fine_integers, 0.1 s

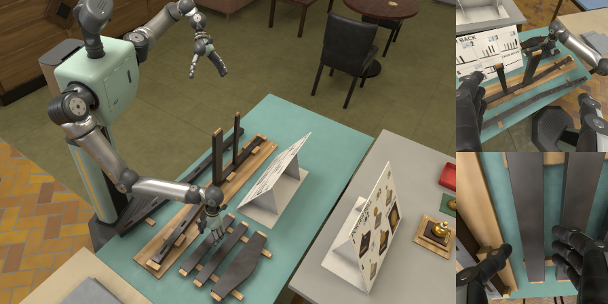R 615 -262 78, -4 -16 -99, 96 -29 0, 56, tips 0 -38 145, 23 36 147, 0 36 147, -23 36 147. L 422 234 526, 42 -60 -68, -74 -66 13, 126, tips 0 76 145, 23 -74 147, 0 -74 147, -23 -74 147. Base. Camera 914 -978 1375, -21 67 -71, 94 33 3
61511,-26222,7776,24343,18152,-1976,5559,0,-3763,14479,2303,3569,14690,0,3567,14690,-2303,3564,14691,42225,23359,52647,23449,-9682,9428,12610,0,7575,14485,2303,-7410,14652,0,-7410,14652,-2303,-7410,14652,0,0,0

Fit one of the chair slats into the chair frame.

61448,-26263,5303,24328,18153,-1948,5565,0,-3756,14516,2303,3538,14640,0,3536,14641,-2303,3533,14641,42236,23384,52642,23453,-9693,9440,12610,0,7576,14485,2303,-7410,14652,0,-7410,14652,-2303,-7410,14652,-18,19,2
